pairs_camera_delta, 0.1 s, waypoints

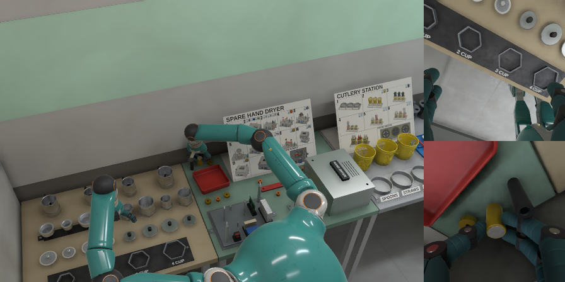R -56 81 2044, 10 50 86, -95 -20 23, 15, tips 0 -16 145, 12 16 146, -12 15 147. L -331 313 1528, 1 74 68, 73 -47 50, 126, tips 0 75 145, 12 -74 147, -12 -74 147. Base. Camera 2346, -1 -74 -68

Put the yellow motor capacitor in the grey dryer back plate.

R: position x=+9 y=-22 z=-34 rotation rx=-0.4 ry=-0.1 rz=+0.2 grip=-14 thumb thumb_x=+0 thumb_y=+11 thumb_z=-5 index index_x=+0 index_y=-10 index_z=-3 middle middle_x=+0 middle_y=-11 middle_z=-4 | L: position x=-1 y=+0 z=+0 | base forward=+0 left=+0 turn_left=+0.0
